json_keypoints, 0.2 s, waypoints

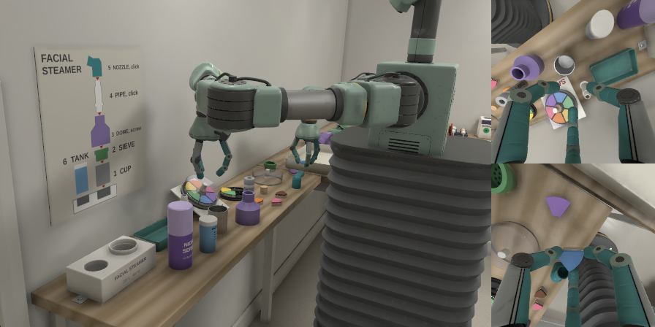R 402 -294 80, 0 0 -100, -100 2 0, 37, tips 0 -27 147, 23 13 147, -22 13 147. L 487 268 170, 0 0 -100, -3 100 0, 48, tips 0 32 146, 28 -16 146, -27 -16 146. Base. Camera -87 1177 502, 43 -86 -28, -89 -46 4
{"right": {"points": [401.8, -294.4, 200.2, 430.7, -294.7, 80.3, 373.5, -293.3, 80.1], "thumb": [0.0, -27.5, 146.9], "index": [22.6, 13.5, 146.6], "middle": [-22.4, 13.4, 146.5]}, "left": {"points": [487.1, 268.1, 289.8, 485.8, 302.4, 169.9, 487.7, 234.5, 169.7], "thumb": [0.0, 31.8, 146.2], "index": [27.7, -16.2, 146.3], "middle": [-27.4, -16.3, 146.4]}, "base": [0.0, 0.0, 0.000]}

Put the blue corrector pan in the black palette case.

{"right": {"points": [421.1, -244.1, 215.9, 442.6, -246.4, 96.0, 400.1, -242.3, 95.9], "thumb": [0.0, -22.1, 145.3], "index": [19.5, 8.9, 145.3], "middle": [-19.4, 8.7, 145.3]}, "left": {"points": [487.6, 268.1, 289.5, 486.2, 302.4, 169.6, 488.1, 234.5, 169.4], "thumb": [0.0, 31.9, 146.2], "index": [27.8, -16.3, 146.2], "middle": [-26.8, -15.6, 146.8]}, "base": [-0.1, 0.1, 0.000]}
